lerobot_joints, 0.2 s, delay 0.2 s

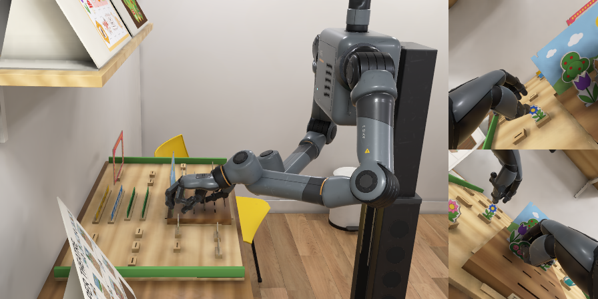R joints -5 12 -56 93 -65 -51 82, 460 29 53, 49 0 -87, 87 8 49, 0, tips 20 57 114, 25 68 124, 6 65 128, -12 33 67. L joints -1 40 -40 110 -27 -42 70, 540 170 97, 40 -3 -91, -91 6 -40, 21, tips 17 -36 123, 26 -73 125, 6 -73 125, -12 -33 68. Torso joints 811. Base. Camera 486 1488 704, -4 -95 -31, -100 4 3
{"right_j1.pos": -4.8, "right_j2.pos": 12.4, "right_j3.pos": -56.4, "right_j4.pos": 92.5, "right_j5.pos": -65.1, "right_j6.pos": -51.4, "right_j7.pos": 81.7, "right_grip.pos": 0, "right_thumb_x.pos": 20.2, "right_thumb_y.pos": 57.0, "right_thumb_z.pos": 114.1, "right_index_x.pos": 25.4, "right_index_y.pos": 67.6, "right_index_z.pos": 124.5, "right_middle_x.pos": 5.6, "right_middle_y.pos": 64.9, "right_middle_z.pos": 127.8, "right_ring_x.pos": -12.5, "right_ring_y.pos": 33.3, "right_ring_z.pos": 67.5, "left_j1.pos": -1.4, "left_j2.pos": 40.3, "left_j3.pos": -40.2, "left_j4.pos": 109.6, "left_j5.pos": -26.8, "left_j6.pos": -42.0, "left_j7.pos": 69.6, "left_grip.pos": 22, "left_thumb_x.pos": 16.8, "left_thumb_y.pos": -36.0, "left_thumb_z.pos": 123.4, "left_index_x.pos": 25.9, "left_index_y.pos": -73.1, "left_index_z.pos": 124.6, "left_middle_x.pos": 5.6, "left_middle_y.pos": -73.3, "left_middle_z.pos": 124.8, "left_ring_x.pos": -12.4, "left_ring_y.pos": -33.2, "left_ring_z.pos": 67.7, "t1.pos": 810.9, "forward.pos": 0.0, "left.pos": 0.0, "turn_left.pos": 0.0}

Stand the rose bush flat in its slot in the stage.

{"right_j1.pos": -4.7, "right_j2.pos": 12.3, "right_j3.pos": -56.4, "right_j4.pos": 92.1, "right_j5.pos": -65.4, "right_j6.pos": -51.3, "right_j7.pos": 82.1, "right_grip.pos": 0, "right_thumb_x.pos": 23.2, "right_thumb_y.pos": 67.1, "right_thumb_z.pos": 108.0, "right_index_x.pos": 25.4, "right_index_y.pos": 62.7, "right_index_z.pos": 123.5, "right_middle_x.pos": 5.6, "right_middle_y.pos": 61.9, "right_middle_z.pos": 126.8, "right_ring_x.pos": -12.2, "right_ring_y.pos": 33.1, "right_ring_z.pos": 67.9, "left_j1.pos": -1.4, "left_j2.pos": 40.3, "left_j3.pos": -40.2, "left_j4.pos": 109.6, "left_j5.pos": -26.8, "left_j6.pos": -41.9, "left_j7.pos": 69.6, "left_grip.pos": 22, "left_thumb_x.pos": 16.6, "left_thumb_y.pos": -36.0, "left_thumb_z.pos": 123.0, "left_index_x.pos": 26.2, "left_index_y.pos": -73.0, "left_index_z.pos": 124.7, "left_middle_x.pos": 5.6, "left_middle_y.pos": -73.3, "left_middle_z.pos": 124.8, "left_ring_x.pos": -12.2, "left_ring_y.pos": -33.0, "left_ring_z.pos": 68.1, "t1.pos": 811.0, "forward.pos": 0.0, "left.pos": 0.0, "turn_left.pos": 0.0}
